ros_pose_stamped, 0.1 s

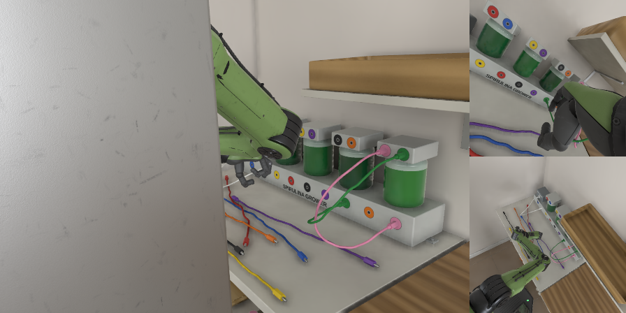R 267 -586 142, -21 -29 -93, -42 -84 35, 14, tips 18 26 106, 17 68 107, 6 43 74, -10 41 66. Base. Camera -420 98 508, 73 -63 -28, -67 -74 -6
pose: {position: {x: 0.2674, y: -0.5864, z: 0.1423}, orientation: {x: 0.956, y: -0.230, z: -0.068, w: 0.168}}
gripper: {position: 0.0143}
thumb: {thumb_x: 0.0176, thumb_y: 0.0261, thumb_z: 0.1062}
index: {index_x: 0.0174, index_y: 0.0676, index_z: 0.1074}
middle: {middle_x: 0.0062, middle_y: 0.0432, middle_z: 0.0738}
ring: {ring_x: -0.0099, ring_y: 0.0405, ring_z: 0.0661}
base: {forward: 0.0000, left: 0.0000, turn_left: 0.000}

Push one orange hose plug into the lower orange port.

pose: {position: {x: 0.2322, y: -0.5690, z: 0.1065}, orientation: {x: 0.959, y: -0.187, z: -0.172, w: 0.125}}
gripper: {position: 0.0144}
thumb: {thumb_x: 0.0175, thumb_y: 0.0259, thumb_z: 0.1062}
index: {index_x: 0.0181, index_y: 0.0678, index_z: 0.1075}
middle: {middle_x: 0.0062, middle_y: 0.0432, middle_z: 0.0740}
ring: {ring_x: -0.0098, ring_y: 0.0405, ring_z: 0.0662}
